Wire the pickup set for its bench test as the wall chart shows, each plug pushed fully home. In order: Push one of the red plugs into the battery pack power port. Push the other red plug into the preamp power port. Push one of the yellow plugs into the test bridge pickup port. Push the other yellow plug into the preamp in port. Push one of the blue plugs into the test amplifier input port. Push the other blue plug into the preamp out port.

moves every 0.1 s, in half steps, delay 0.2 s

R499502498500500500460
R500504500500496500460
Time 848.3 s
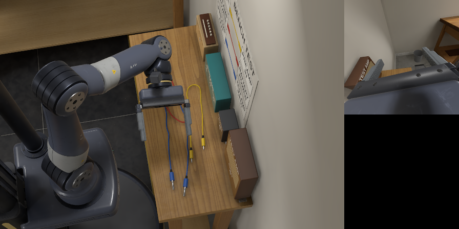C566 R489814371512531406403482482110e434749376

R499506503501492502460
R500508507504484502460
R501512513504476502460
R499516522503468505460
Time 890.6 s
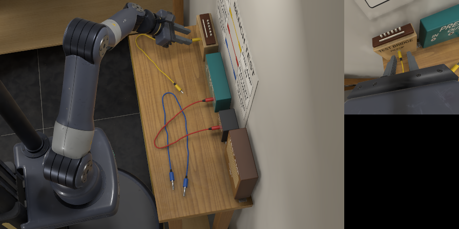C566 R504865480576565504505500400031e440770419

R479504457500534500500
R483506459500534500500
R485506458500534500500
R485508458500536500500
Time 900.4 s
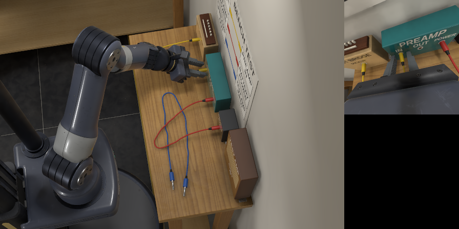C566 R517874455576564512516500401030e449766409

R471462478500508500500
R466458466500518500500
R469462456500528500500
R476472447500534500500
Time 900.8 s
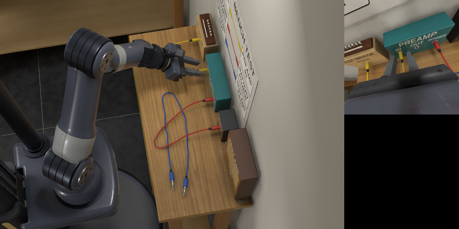C566 R511867452577563509512500401030e443760404

R481482439501536502500
R485490435501538502500
R487496435500536500500
R490498436500536500500
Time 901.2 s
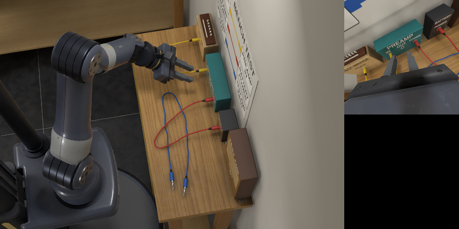C566 R506861440576564490487501401030e439757400

R491498438500538500500
R493500437500538500500
R493502437498538501500
R495502436498538501500
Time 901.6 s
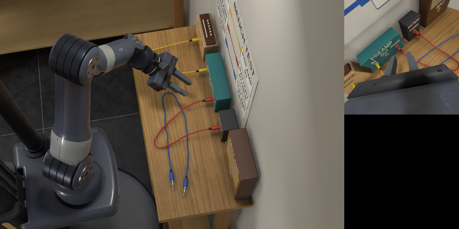C566 R504860427571564469460501408030e439757398

R495502436500536500500
R495504436500538500500
R496504438500538500500
R497506439500536500500
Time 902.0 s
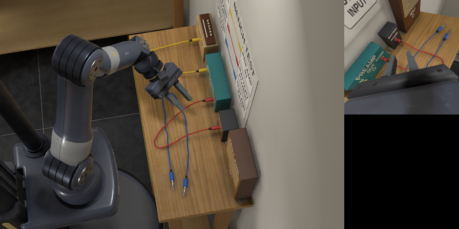C566 R502860413559564451436500423030e442757397

R497508437500536500500
R497510437501538502500
R500510437501538502500
R501510439500536500500
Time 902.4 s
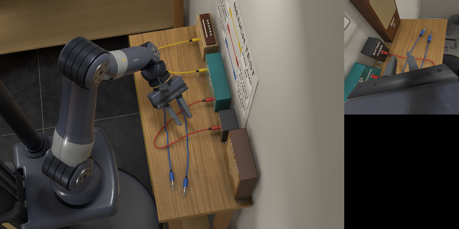C566 R501861400543564436417500444030e446758396

R501512439500536500500
R501518439500536500500
R503524438500536500500
R503528442500536500500
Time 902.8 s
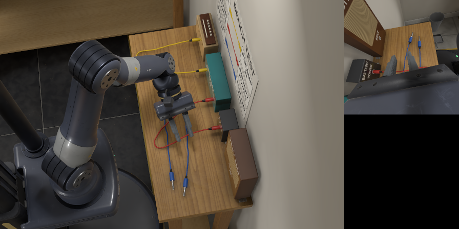C566 R501864387524564427405500469030e453759394

R503532450500536500500
R502532457500536500500
R503530466500534500500
R502522476500524500500
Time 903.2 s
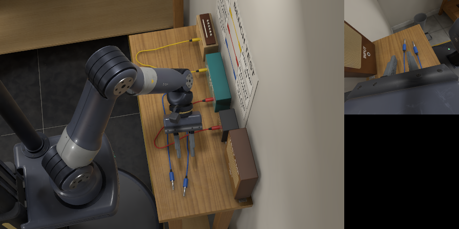C566 R501870375503564423400500496030e463764392

R501514486500514500500
R499508494
R499504498500502500500
hold
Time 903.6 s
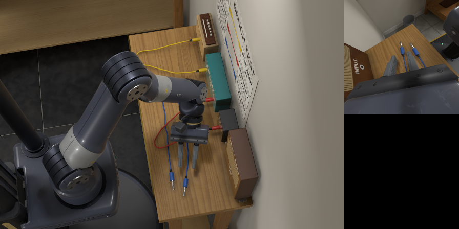C566 R502874371490564424401500513030e468766392

hold
R496510481
R495518464
R496524458
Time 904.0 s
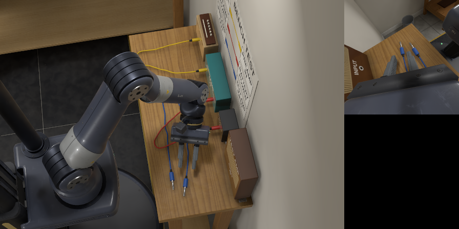C566 R502874371490564424401500513030e469767391

R497528463502500499500
R496530474
R498528485
R498524492
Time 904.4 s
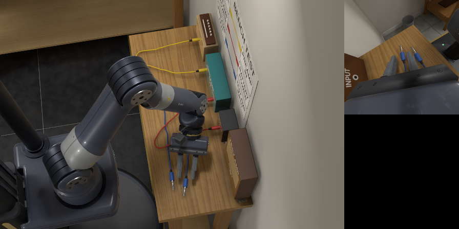C566 R501879363490564424401500513030e472768389

R498516497
R499510498
R499506498
R499504498
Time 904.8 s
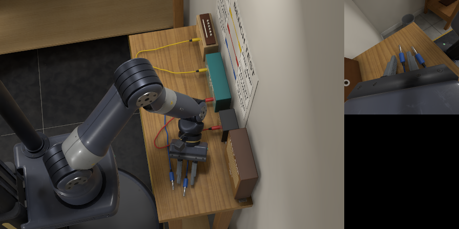C566 R501883362490564424401500513030e474770390

hold
R499502498500500500470
hold
hold
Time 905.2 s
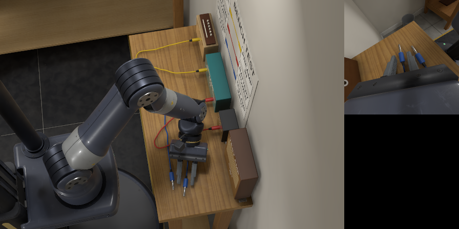C566 R501884362490564424401500513029e474770390

hold
hold
hold
hold
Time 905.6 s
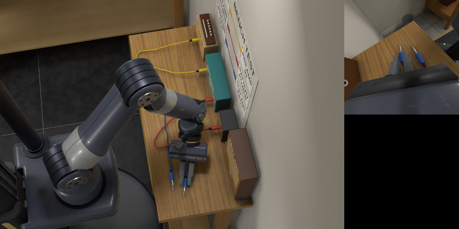C566 R501884362490564424401500513013e474770390

hold
R499492498
R499480498
R500466500501496502500
R502456499499492503500
R502454499499484503500
R504460500500474504500
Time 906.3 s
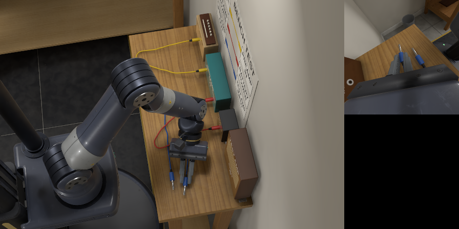C566 R501878362491565424401499511013e469766387

R507472500500468507500
R510486501498464508500
R510496501498464508500
R510502501498464508500
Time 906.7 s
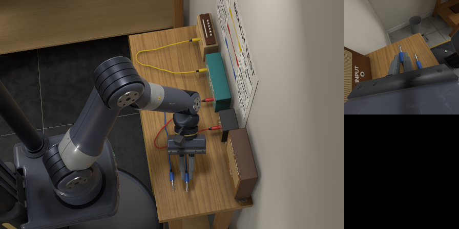C566 R502870362503565424401495491013e462761386

R510502501498464508500
R510502501498462508500
R510502501497464506500
R507502500497464506500
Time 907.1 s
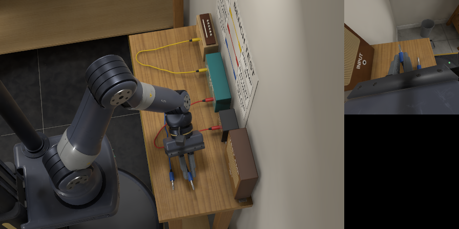C566 R505870362520564426407488464013e458759385

R508502502497464506500
R510502501496464505500
R510502501494464506500
R510502501494462506500
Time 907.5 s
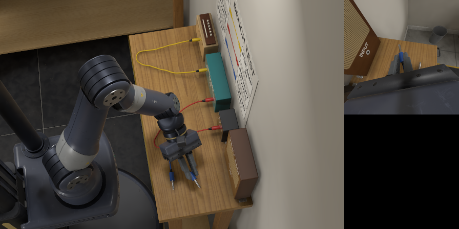C566 R507870363537564432421482441013e455757384

R510502501494462506500
R509502499493464504500
R511502498493464504500
R510502501493464504500
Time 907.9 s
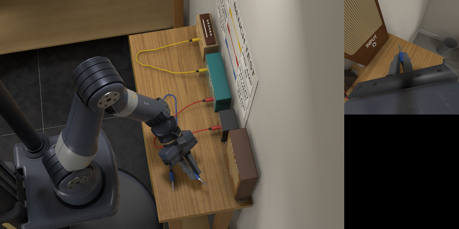C566 R509870363551563442442476422013e453755381

R510502501492464502500
R510502501492464502500
R509502499492464502500
R511502498492464502500
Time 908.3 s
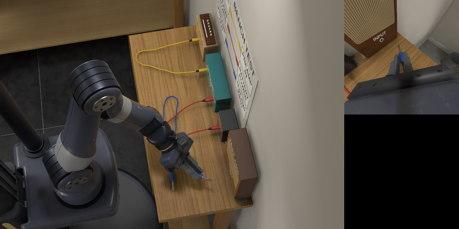C566 R511871364564562454465470411013e452754378

R514504501491464501500
R517508501491464501500
R521512504491464501500
R523512503493466500500
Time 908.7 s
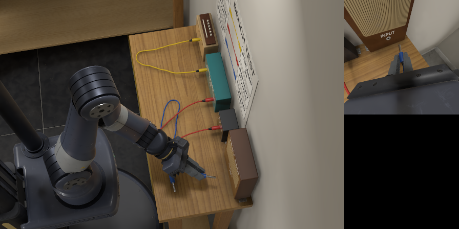C566 R514871364573561469491464407013e453754374

R523514503495472499500
R520514502496480498500
R515512503497488499500
R510508501
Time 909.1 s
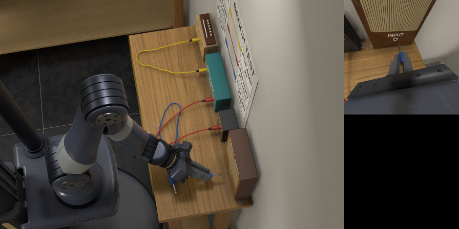C566 R519874365579560484512459409013e460756371

R505504501
hold
hold
hold
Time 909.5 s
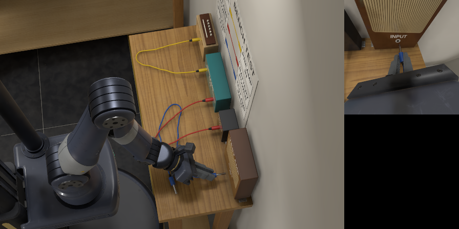C566 R521875365579560486515459410013e461757371

hold
hold
R497504499
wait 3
R504500500
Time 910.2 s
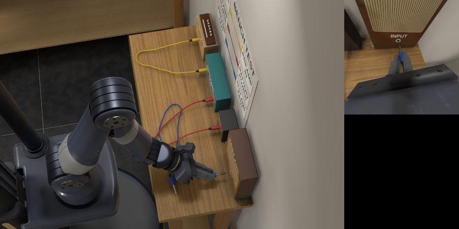C566 R521875365579560486515459410013e461757371

R508500502500498500500
R510502501
R510502501
R510502501501500497500
R507500500
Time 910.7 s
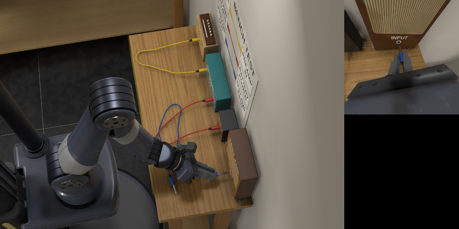C566 R522875366579560487516459410013e462758371

R507502500500500500500
R508502502
R513502502
R514500501
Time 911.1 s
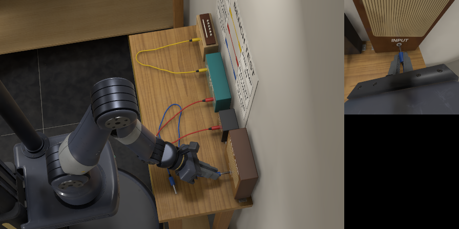C566 R524875366580559487516459410013e463758371

R515500503
R515502503
R520502502
R521502504
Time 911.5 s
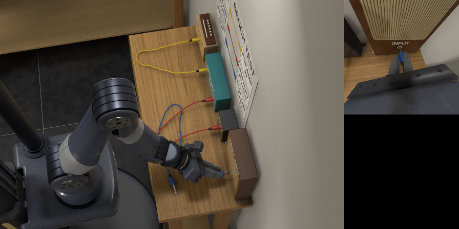C566 R527875367579560486516459410013e463758371

R521502504
R525502504
R531502505
R526502505
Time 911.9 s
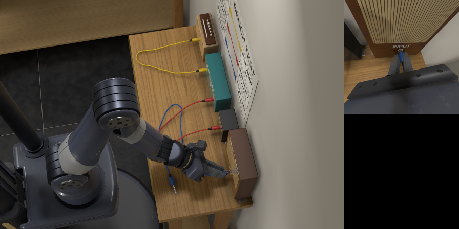C566 R530875367579560486515459410013e464759371

hold
hold
R510500501
R503500501
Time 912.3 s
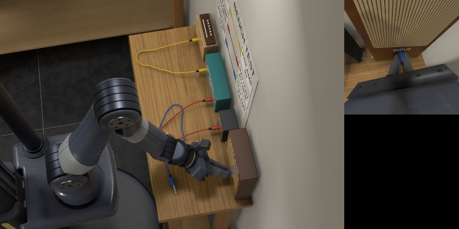C566 R531875367579560486515459410013e464759371

R499500498
hold
R499500498
hold
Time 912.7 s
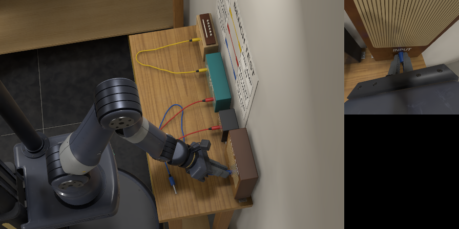C566 R531875367579560487516459410013e464759371

hold
R500500500499500498518
hold
R500502500
hold
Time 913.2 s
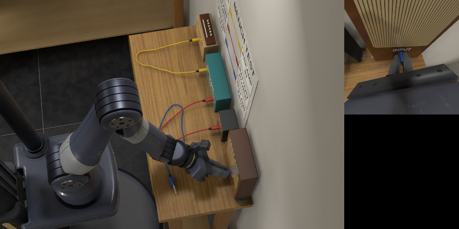C566 R531875367579559486515458410021e464759371

hold
hold
R494494497
R486484496
R476474495503502501500
